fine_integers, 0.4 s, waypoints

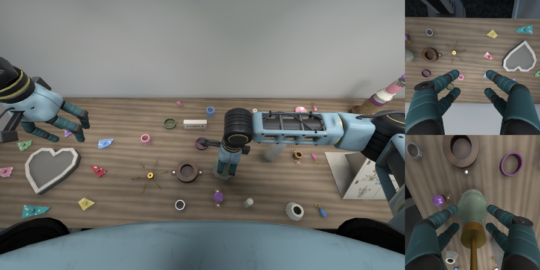R 334 -80 124, 1 1 -100, 99 -17 0, 50, tips 19 -33 131, 19 33 131, -19 33 131, -19 -33 131. L 330 322 329, 0 0 -100, 0 100 0, 45, tips 19 31 131, 19 -30 131, -19 -30 131, -19 30 131. Base. Head 0 60. Camera 115 2 686, 50 0 -87, 0 -100 0
33432,-8011,12368,-24037,-20210,-139,4967,1851,-3285,13124,1857,3302,13078,-1857,3267,13052,-1857,-3310,13093,32997,32158,32944,-26,31399,-63,4491,1856,3071,13107,1857,-3040,13112,-1857,-3039,13112,-1857,3045,13110,0,0,0,9,10503

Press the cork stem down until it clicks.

33432,-8211,11968,-24011,-20102,36,4987,1851,-3265,13127,1857,3340,13082,-1857,3305,13056,-1857,-3336,13091,32997,31758,31744,936,31389,-83,3517,1856,2571,13107,1857,-2540,13112,-1857,-2539,13112,-1857,2545,13109,-47,-10,1,12,10488
